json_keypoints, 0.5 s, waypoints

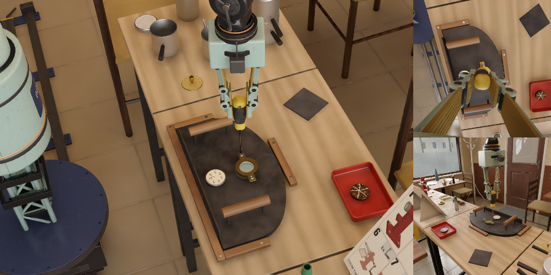R 617 -469 218, 0 0 -100, 95 -32 0, 31. Camera 283 -1513 1411, 15 63 -76, 95 -30 -6
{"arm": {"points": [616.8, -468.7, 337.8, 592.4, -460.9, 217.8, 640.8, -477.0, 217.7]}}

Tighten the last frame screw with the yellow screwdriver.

{"arm": {"points": [616.7, -468.6, 336.8, 596.8, -472.7, 216.8, 636.4, -465.3, 216.7]}}
